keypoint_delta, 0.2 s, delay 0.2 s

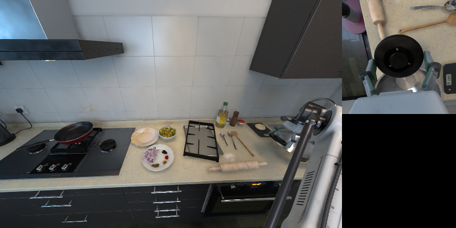R 734 552 580, -34 94 -1, -4 0 100, 114. Base. Camera 726, 0 51 86, 100 0 0

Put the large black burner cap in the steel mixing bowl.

R500499500499500509500501491 B500395500
